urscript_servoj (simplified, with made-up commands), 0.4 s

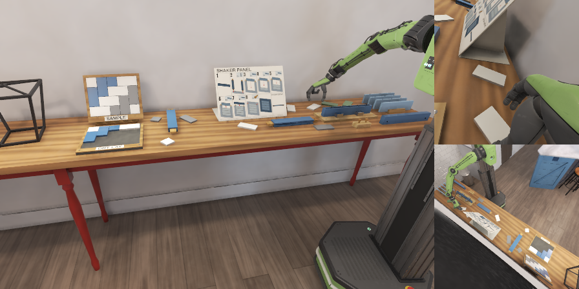R joints -53 75 46 39 98, 187 -700 62, 3 17 -99, 93 -36 -4, 64, tips 15 7 124, 24 86 125, 7 86 125, -10 40 66. Torso joints 772. Base. Camera 870 840 628, -3 -86 -51, -100 3 2
servoj([-0.9236, 1.3009, 0.7982, 0.6838, 1.7032])
rq_move(85)
set_thumb([0.015, 0.007, 0.124])
set_index([0.024, 0.086, 0.125])
set_middle([0.007, 0.086, 0.125])
set_ring([-0.010, 0.040, 0.066])
set_torso([0.772])
set_base([0.000, 0.000, 0.0000])

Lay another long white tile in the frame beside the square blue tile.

servoj([-0.9846, 1.3319, 0.9008, 0.4855, 1.8609])
set_index([0.023, 0.087, 0.125])
set_ring([-0.010, 0.040, 0.065])
set_base([0.000, 0.000, 0.0003])
